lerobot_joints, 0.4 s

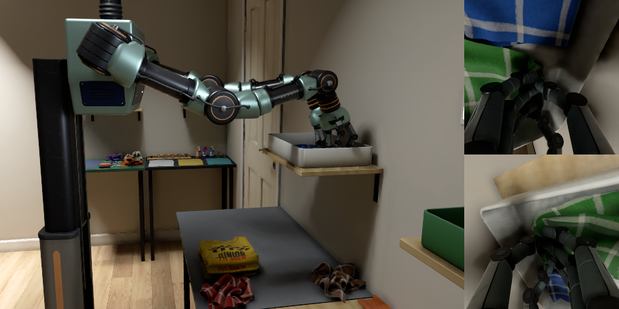R joints 58 -14 48 -4 -82 -165, 755 -70 1196, 40 14 -90, -91 12 -39, 0, tips 0 -5 144, 12 8 144, -12 6 147. L joints 63 -21 37 -9 -76 -156, 754 -1 1197, 41 -13 -90, 91 16 39, 0, tips 0 -1 144, 12 -13 143, -12 -8 149. Torso joints 935. Base. Camera 275 -1277 1413, 10 98 -18, 99 -11 1
{"right_j1.pos": 58.5, "right_j2.pos": -14.1, "right_j3.pos": 47.8, "right_j4.pos": -3.7, "right_j5.pos": -81.7, "right_j6.pos": -164.5, "right_grip.pos": 0, "right_thumb_x.pos": 0.0, "right_thumb_y.pos": -5.5, "right_thumb_z.pos": 144.5, "right_index_x.pos": 11.5, "right_index_y.pos": 8.1, "right_index_z.pos": 144.0, "right_middle_x.pos": -11.5, "right_middle_y.pos": 5.5, "right_middle_z.pos": 147.5, "left_j1.pos": 63.5, "left_j2.pos": -20.7, "left_j3.pos": 36.6, "left_j4.pos": -9.3, "left_j5.pos": -75.7, "left_j6.pos": -155.6, "left_grip.pos": 0, "left_thumb_x.pos": 0.0, "left_thumb_y.pos": -1.4, "left_thumb_z.pos": 143.8, "left_index_x.pos": 11.5, "left_index_y.pos": -12.8, "left_index_z.pos": 143.2, "left_middle_x.pos": -11.5, "left_middle_y.pos": -8.2, "left_middle_z.pos": 149.0, "t1.pos": 934.9, "forward.pos": 0.0, "left.pos": 0.0, "turn_left.pos": 0.0}

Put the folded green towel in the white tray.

{"right_j1.pos": 59.1, "right_j2.pos": -13.9, "right_j3.pos": 46.4, "right_j4.pos": -3.4, "right_j5.pos": -80.9, "right_j6.pos": -164.4, "right_grip.pos": 26, "right_thumb_x.pos": 0.0, "right_thumb_y.pos": -24.8, "right_thumb_z.pos": 146.1, "right_index_x.pos": 11.5, "right_index_y.pos": 24.6, "right_index_z.pos": 146.6, "right_middle_x.pos": -11.5, "right_middle_y.pos": 25.0, "right_middle_z.pos": 146.5, "left_j1.pos": 63.8, "left_j2.pos": -20.5, "left_j3.pos": 35.9, "left_j4.pos": -9.1, "left_j5.pos": -75.3, "left_j6.pos": -155.5, "left_grip.pos": 26, "left_thumb_x.pos": 0.0, "left_thumb_y.pos": 28.0, "left_thumb_z.pos": 145.0, "left_index_x.pos": 11.5, "left_index_y.pos": -24.1, "left_index_z.pos": 146.3, "left_middle_x.pos": -11.5, "left_middle_y.pos": -25.6, "left_middle_z.pos": 145.9, "t1.pos": 934.9, "forward.pos": 0.2, "left.pos": 0.0, "turn_left.pos": 0.0}
